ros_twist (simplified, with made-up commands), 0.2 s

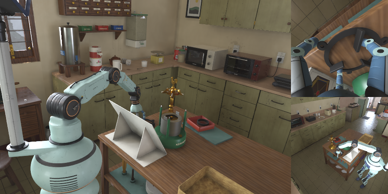R 467 -460 15, -10 -12 -99, -54 -83 16, 113, tips 0 -67 147, 53 31 146, -56 33 146. Base. Camera -1019 -162 846, 90 -21 -38, -21 -98 5

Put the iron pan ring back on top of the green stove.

twist: {linear: {x: 0.000, y: 0.000, z: 0.000}, angular: {x: 0.00, y: 0.00, z: 0.00}}
gripper: {position: 0.074}
thumb: {thumb_x: 0.000, thumb_y: 0.113, thumb_z: 0.010}
index: {index_x: -0.094, index_y: -0.053, index_z: -0.001}
middle: {middle_x: 0.094, middle_y: -0.054, middle_z: -0.002}
cmd_vel: {linear: {x: 0.000, y: 0.000}, angular: {z: 0.00}}
